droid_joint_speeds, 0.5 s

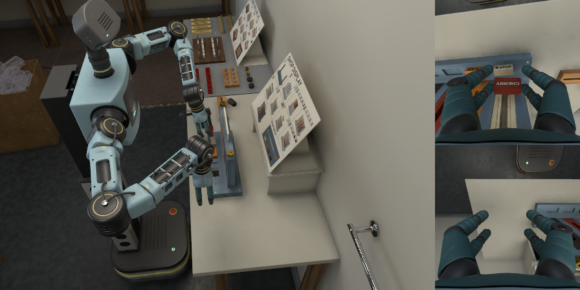R joints 53 87 -54 131 88 -90 -46, 352 -319 241, 0 0 -100, 0 100 0, 60, tips 19 -38 131, 19 38 131, -19 38 131, -19 -38 131. L joints 86 44 -116 125 57 -66 -6, 382 125 105, 21 -3 -98, 12 99 -1, 45, tips 18 31 131, 19 -30 131, -19 -31 131, -19 32 131. Torso joints 783. Base. Camera 369 -977 1180, 4 68 -73, 99 -10 -4

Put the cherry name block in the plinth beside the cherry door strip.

[0.00, 0.00, 0.00, 0.00, 0.00, 0.00, 0.00, 0.46, 0.000, 0.000, 0.000, 0.000, 0.000, 0.000, 0.000, 0.000, 0.000, 0.000, 0.000, 0.000, -0.29, -0.80, 0.14, -0.48, -0.28, -0.13, 0.58, 0.59, 0.000, 0.000, 0.000, 0.000, 0.000, 0.000, 0.000, 0.000, 0.000, 0.000, -0.002, -0.001, 0.000, 0.000, 0.000, 0.000]
